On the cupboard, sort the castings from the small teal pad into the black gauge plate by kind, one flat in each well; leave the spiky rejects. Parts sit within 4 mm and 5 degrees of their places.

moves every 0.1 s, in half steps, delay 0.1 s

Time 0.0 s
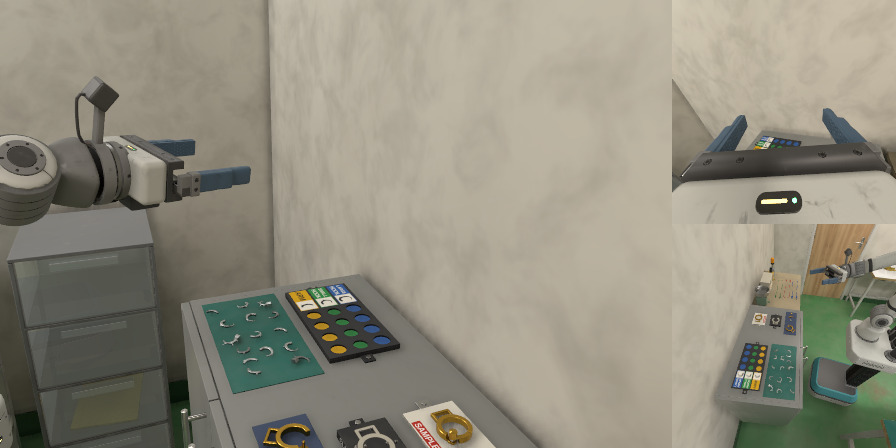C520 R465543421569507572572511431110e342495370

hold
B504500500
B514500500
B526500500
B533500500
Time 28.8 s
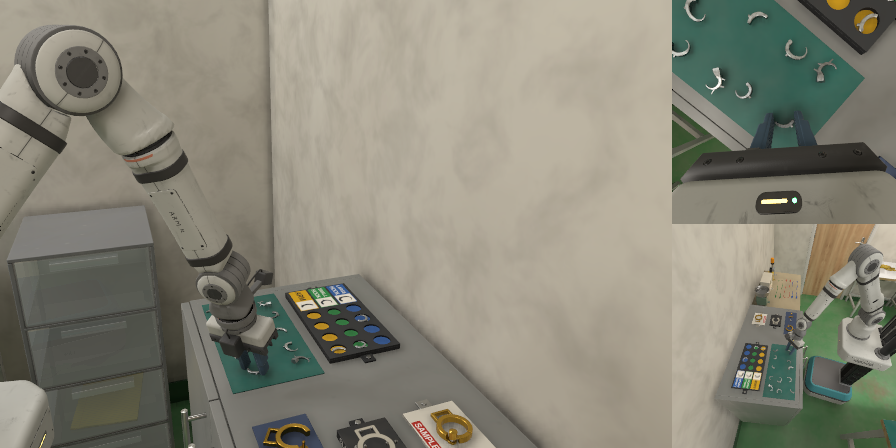C520 R466652464513594531592501460029e423515416

R528460523500502500500
R553462540
R572470555500504500500
R581478563500504500500
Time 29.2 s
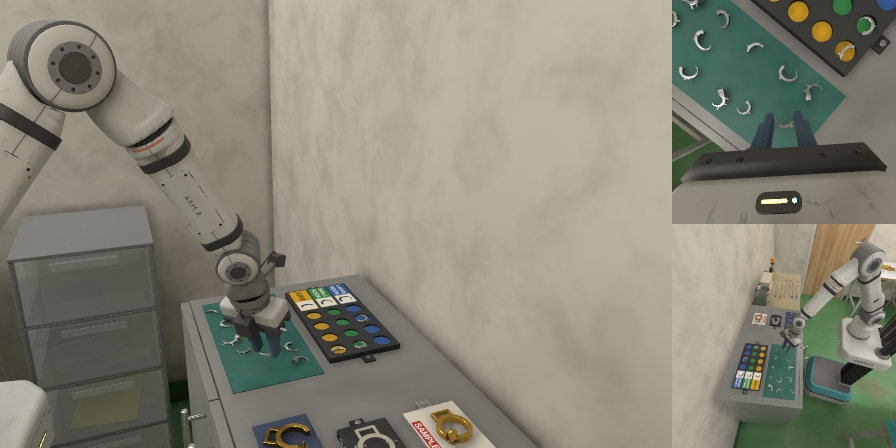C520 R473645470513594530591500459029e422514415

R584488566501504499500
R582498564501504499500
R579506562
R570512553500502500500
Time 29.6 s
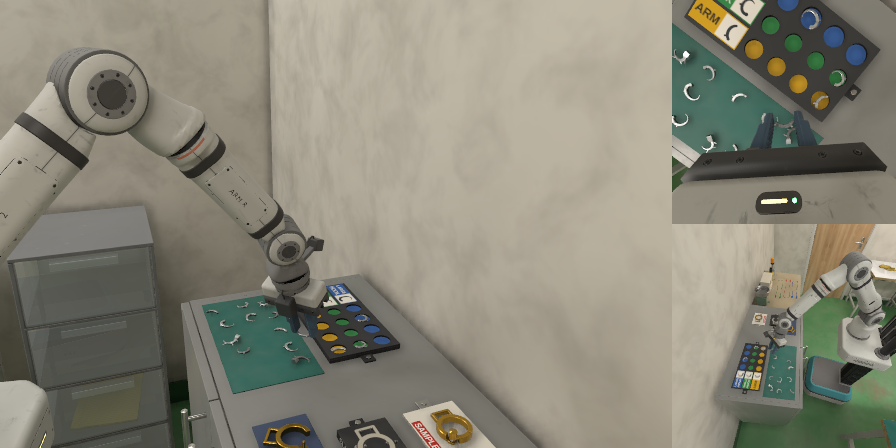C520 R490643483514594530590500457029e428521420

R556520543500502500500
R537522528
R516518515501502499500
R504510504
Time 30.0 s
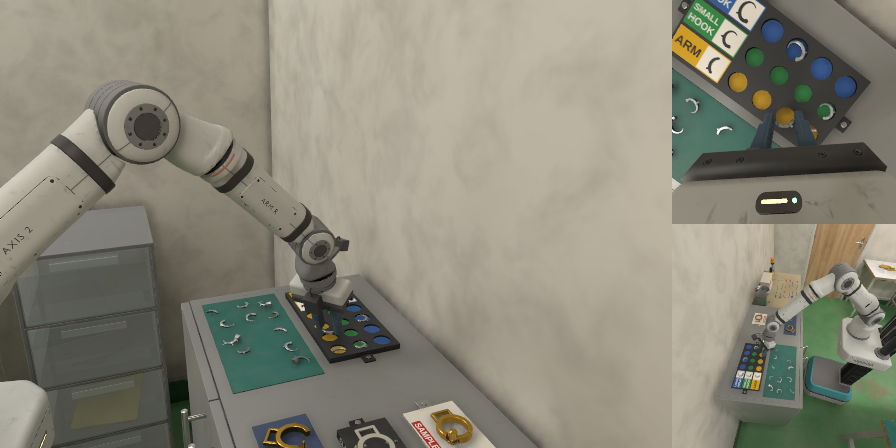C520 R500647490514595529590500456029e436532426

hold
R500502500
hold
hold
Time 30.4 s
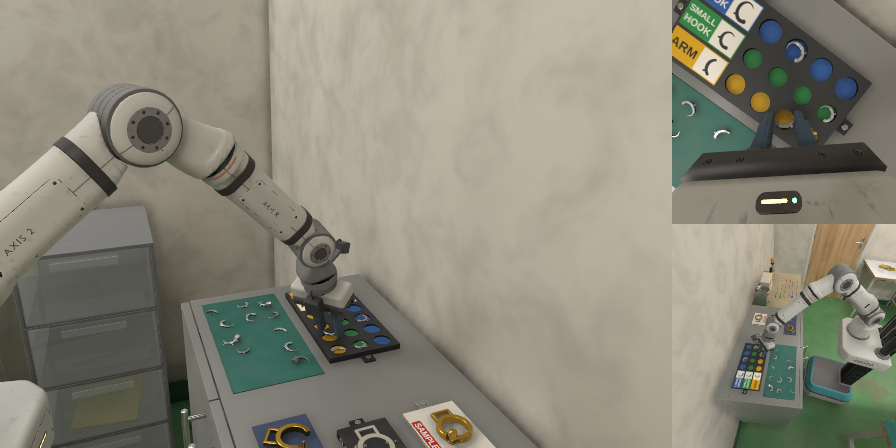C520 R501648491515594530589500455029e436533427

R500504500
R499510499
R499512499
R500508500500500500507
hold
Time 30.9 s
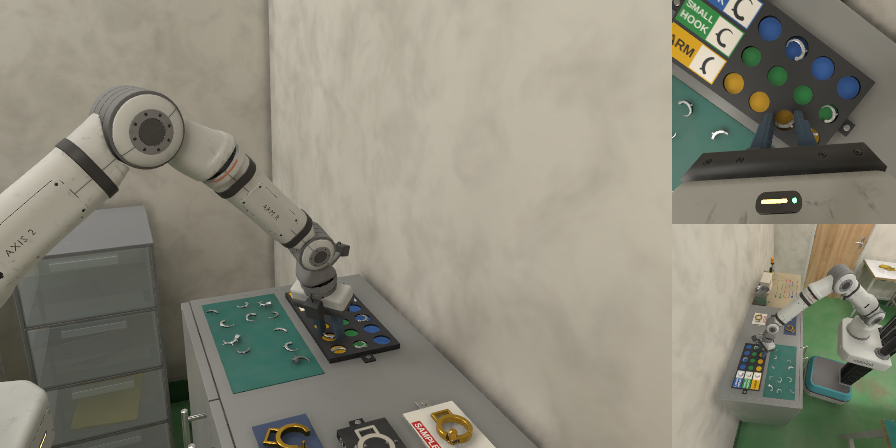C520 R500650490515594530589500455029e437534427

R500502500
hold
R497500500
R497490500
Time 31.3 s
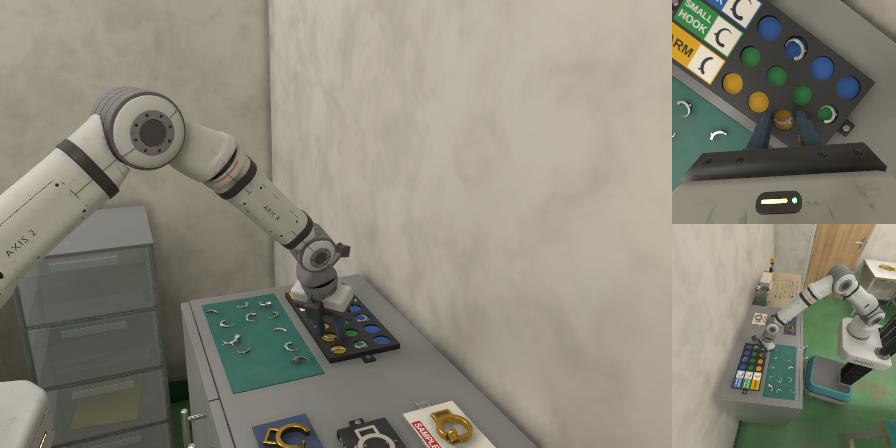C520 R501650490515594530589500455035e437534427

R496476502500500500504
R482462508503502500500
R461462516503504500500
R437474524504506498500
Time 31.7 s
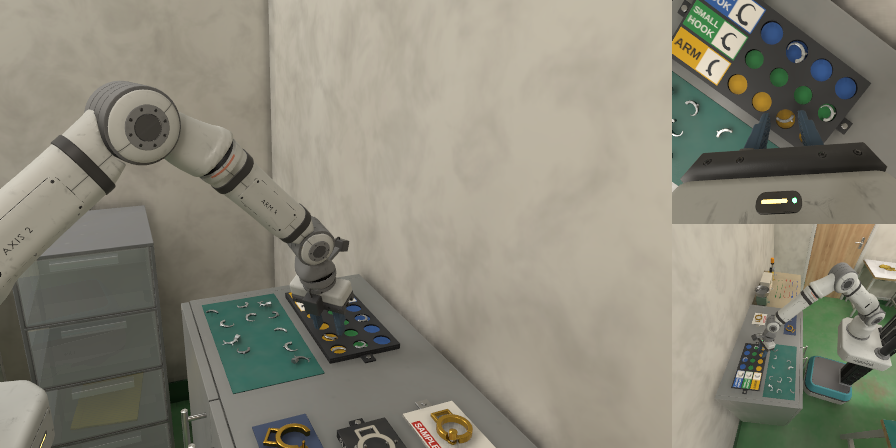C520 R499646491515594530589500455040e435531426

R425492529504508498500
R422506532506508497500
R426514530506508497500
R440520524
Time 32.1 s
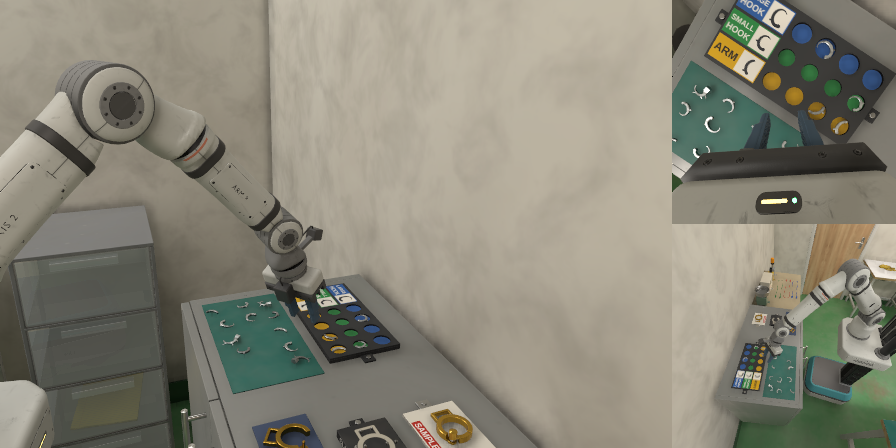C520 R486643497518593532587500450040e426525428

R454522518503504500500
R475522510
R489516503
R499508501
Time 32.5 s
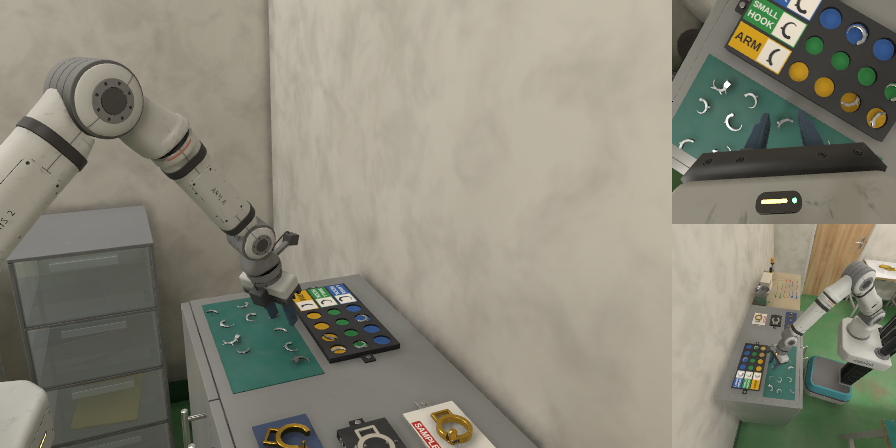C520 R476648501520592533585500447040e422525431

hold
hold
hold
R503508497500500500497
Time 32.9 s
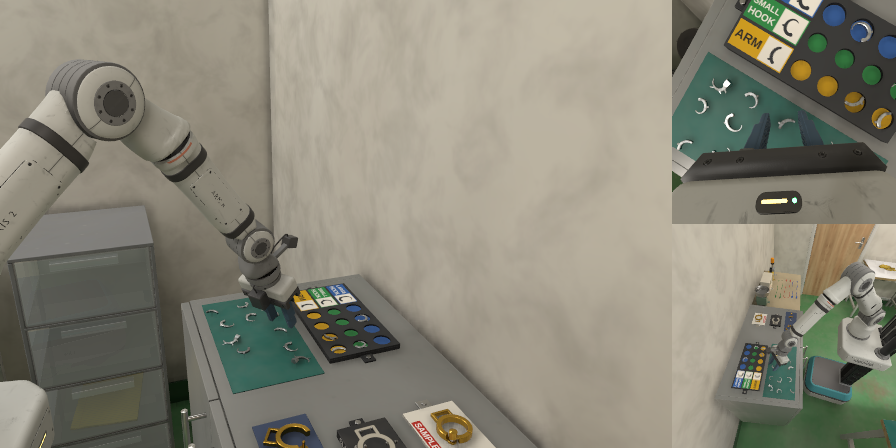C520 R475649501520592534585500448040e423526432

R504518496
R503522497
R501518499
hold
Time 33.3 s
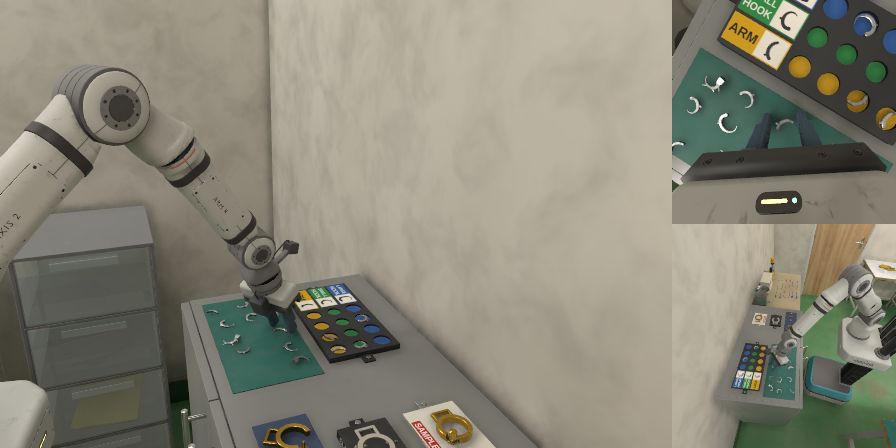C520 R476652500520592534585501448037e424527433

hold
hold
R499504499500502500489
hold
R499504499500500500500
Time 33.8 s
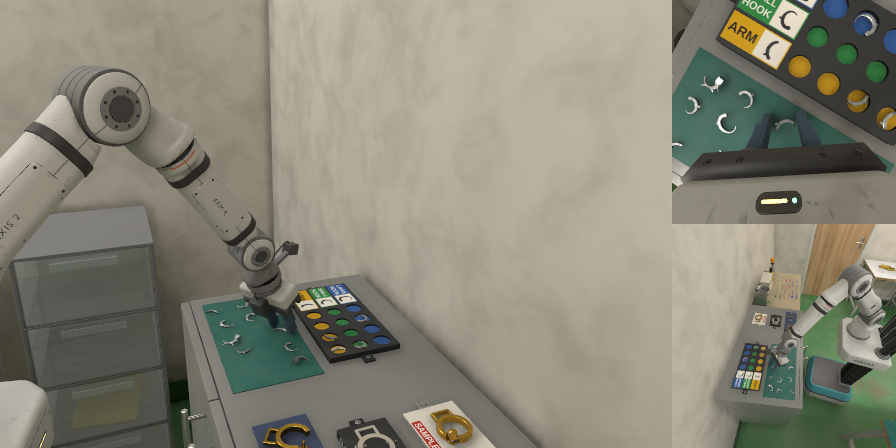C520 R476652500521592534585500447036e424528433

hold
R496502502
R499490501
R506474503
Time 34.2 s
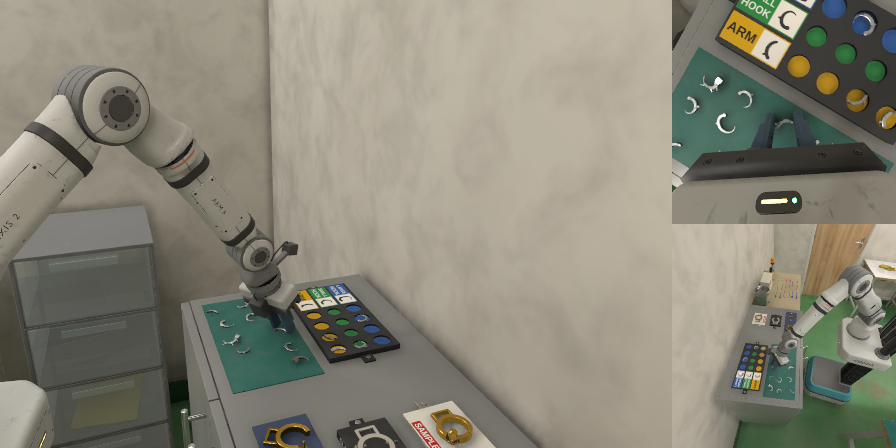C520 R476652500521592534585500447027e424528433

R543462507500498500500
R583462510500494500500
R600484513
R588502513500494500500
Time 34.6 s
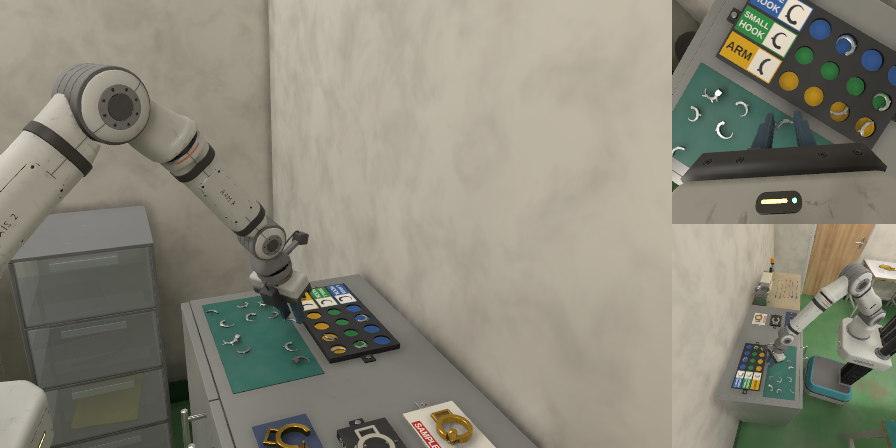C520 R484646501520592534586500449027e426528431

R556512507
R526512505
R507508501
hold
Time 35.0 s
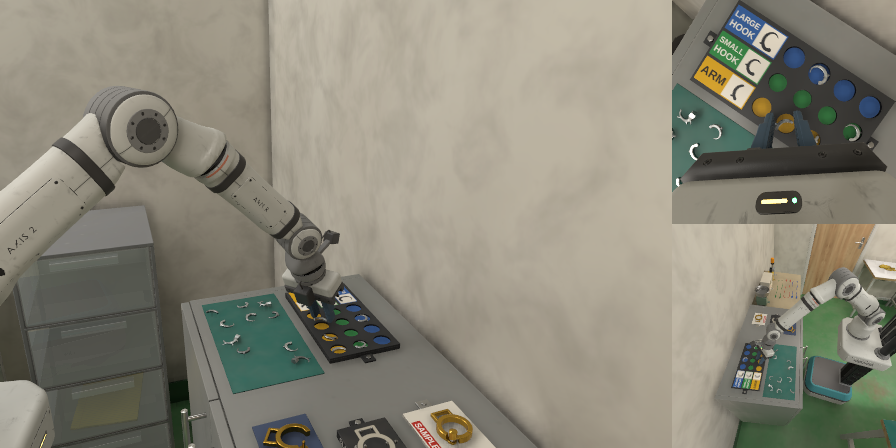C520 R497648503519592534587500451027e433534432

hold
R499500499
hold
R500504500
R500510500
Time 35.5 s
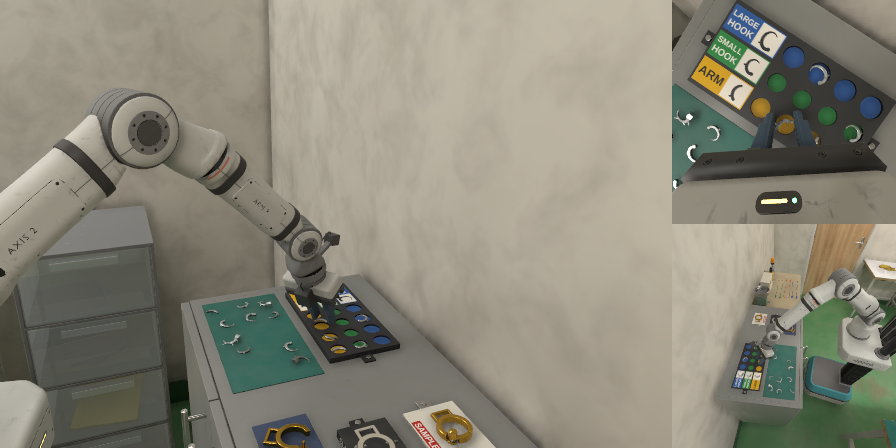C520 R497648503519592534587500451027e433535432

R500512500
R500508500500500500507
hold
hold
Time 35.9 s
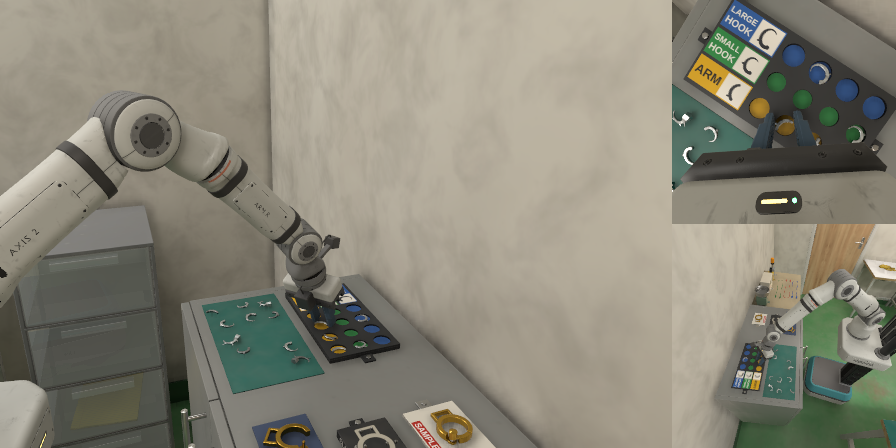C520 R497650503520592535587500451027e434536432

hold
R501500499
R501488499
R497474500500500500509
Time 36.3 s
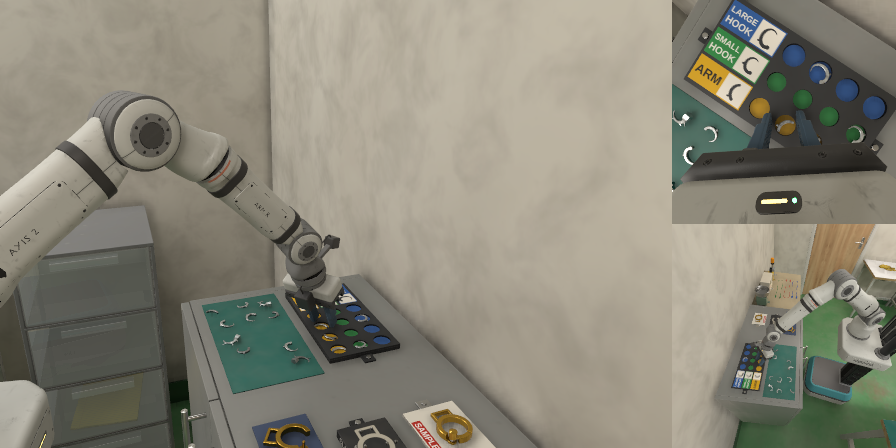C520 R497650503519592534587500451034e434536432

R476464502500498500500
R451464504499498501500
R424476503
R408490506499498501500
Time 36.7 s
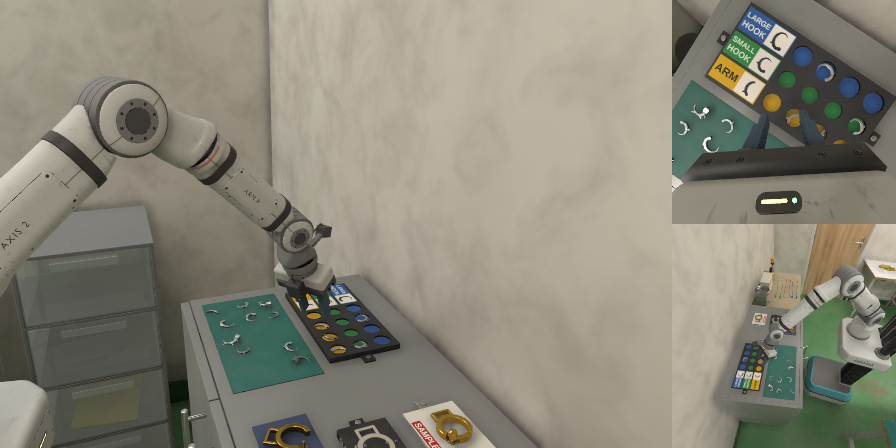C520 R491643503519592534588500452043e430531431

R400500506499496501500
R400500506499496504500
R400500506499496504500
R400502506497496503500
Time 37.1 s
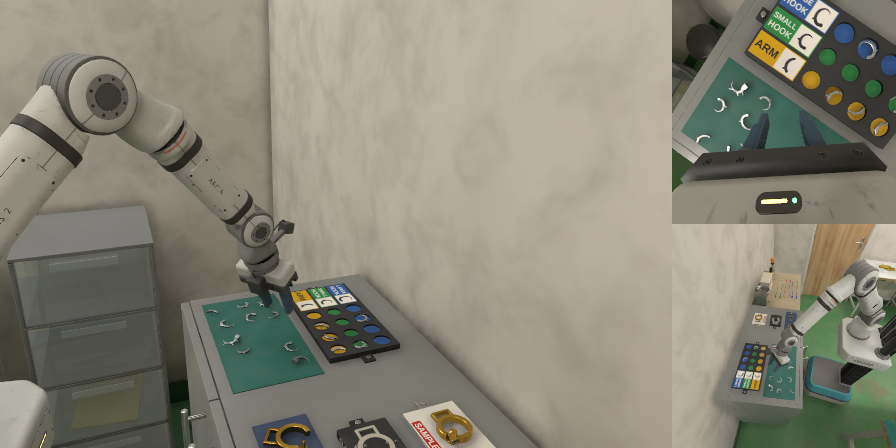C520 R471643505517593534589501454043e420524431

R401508507499496501500
R408514506499496501500
R425520505499496501500
R445524504499496501500
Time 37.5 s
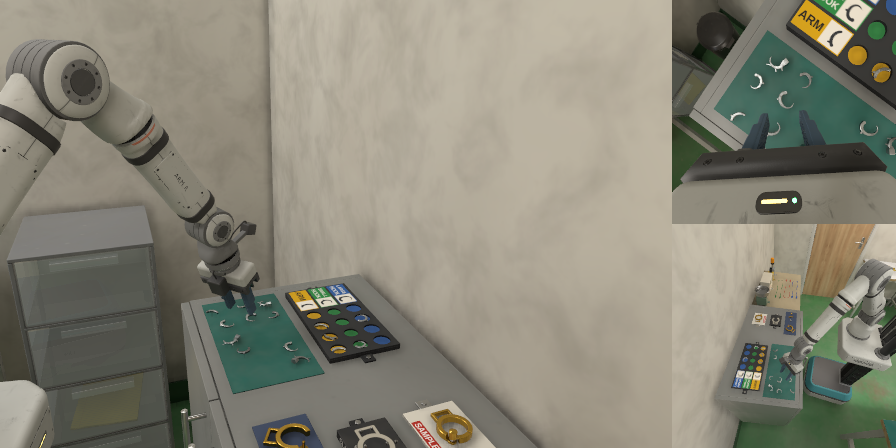C520 R452645506515593533590501456043e411520433

R469522501
R486516501
R497508500
hold
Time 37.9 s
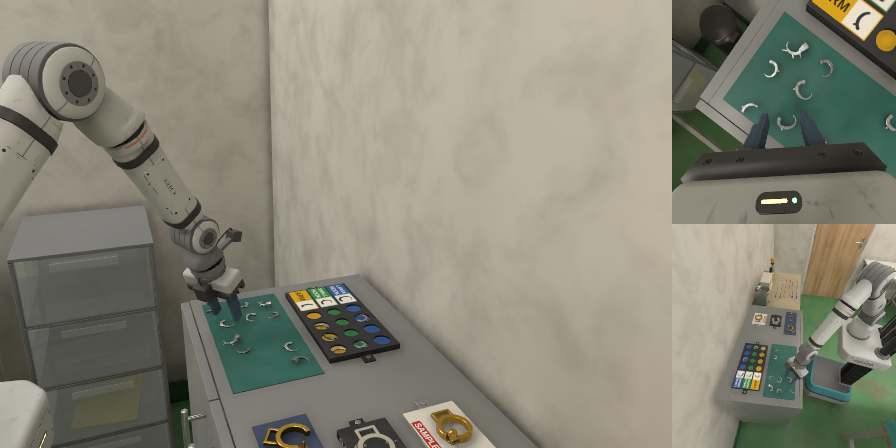C520 R446649506514593533590501457043e409520435

hold
hold
R504508498500498500497
R506516497500496500500
R506520497
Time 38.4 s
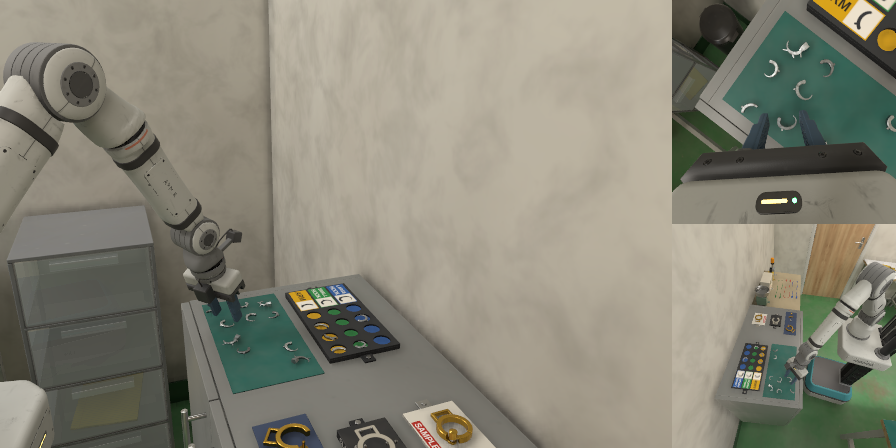C520 R446649506514593533591501458041e409521436

R501518499
R500510500
hold
hold
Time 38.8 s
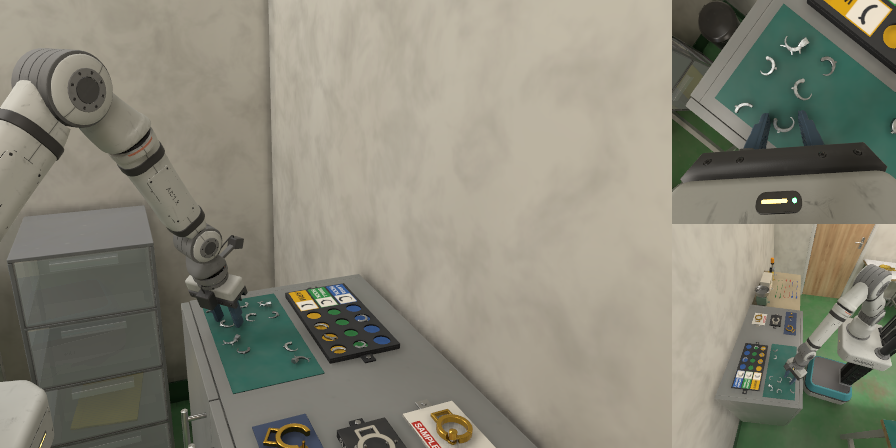C520 R447652506514593534591501459040e410523437

R499506501499500501489
hold
hold
hold
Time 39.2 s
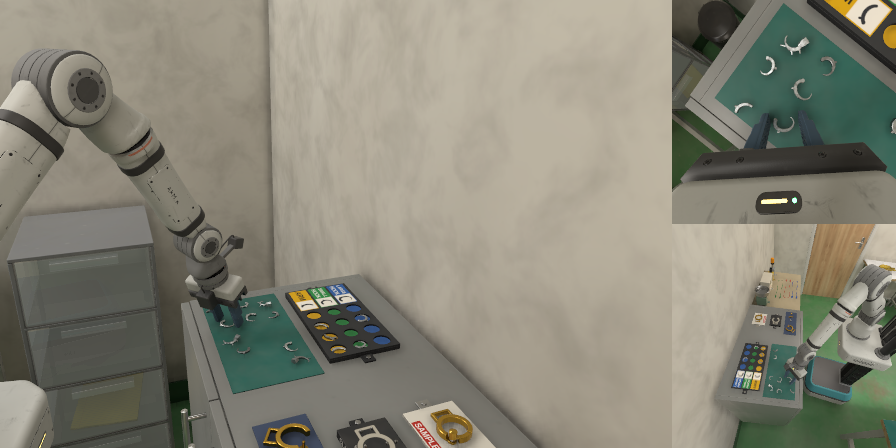C520 R447652506514593533591501459040e410523437

hold
hold
R496502502
R497490500
